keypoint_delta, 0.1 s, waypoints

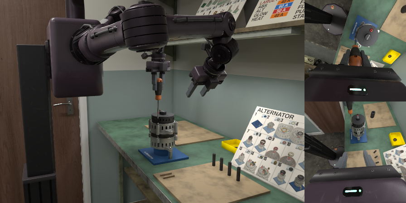R 159 128 920, -28 71 65, 92 0 40, 50. L 27 139 1181, 0 100 0, 74 0 68, 32. Base. Camera 494, 0 17 99, 100 0 0

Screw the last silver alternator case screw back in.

R500500501500500498500500498 L500500501493500493505500505 B500501500
